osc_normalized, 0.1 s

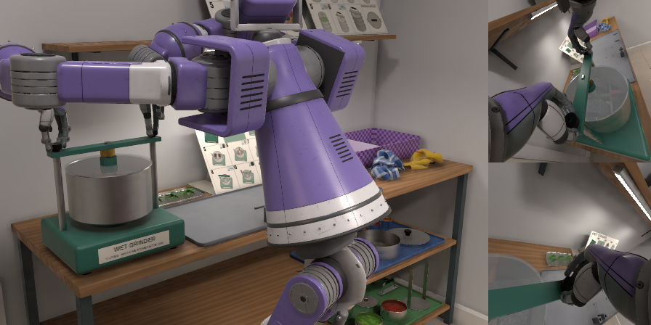R 471 -21 312, 0 0 -100, 63 -78 1, 29, tips 13 24 125, 23 68 125, 5 68 125, -11 43 56. L 529 241 312, -1 0 -100, -37 93 0, 29, tips 14 -24 124, 24 -68 125, 6 -68 125, -10 -43 56. Base. Camera -652 978 610, 60 -76 -26, -78 -62 0

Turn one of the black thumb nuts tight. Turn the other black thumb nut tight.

[0.003, -0.002, -0.001, -0.001, -0.003, 0.264, 0.30, 0.003, -0.013, -0.003, 0.000, 0.006, 0.000, 0.000, 0.009, 0.000, 0.000, -0.003, 0.012, 0.000, 0.000, 0.000, -0.002, 0.004, 0.262, 0.31, -0.003, 0.007, 0.000, -0.003, -0.010, 0.000, 0.000, 0.000, 0.000, 0.000, 0.000, 0.000, 0.000, 0.000, 0.000]
